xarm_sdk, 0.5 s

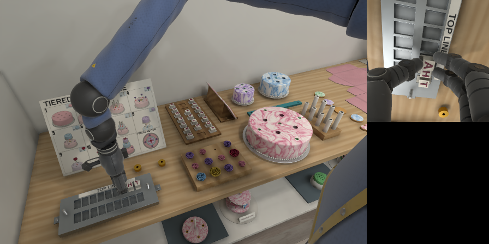R 709 20 906, 2 -1 -100, 87 -50 2, 16, tips 0 -20 176, 15 18 178, -15 19 178. Camera 244 271 1563, 46 -62 -64, -82 -57 -3
arm.set_servo_cartesian([708.6, 20.0, 905.8, 178.7, 0.1, 60.2])
arm.set_gripper_position(90)
arm.move_thumb(0.0, -19.9, 176.5)
arm.move_index(15.2, 18.3, 177.8)
arm.move_middle(-15.2, 19.0, 178.0)

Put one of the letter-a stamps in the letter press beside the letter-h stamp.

arm.set_servo_cartesian([708.5, 20.9, 901.3, 179.1, 1.1, 61.6])
arm.set_gripper_position(4)
arm.move_thumb(0.0, -16.6, 175.4)
arm.move_index(15.2, 16.8, 177.5)
arm.move_middle(-15.2, 14.2, 176.0)
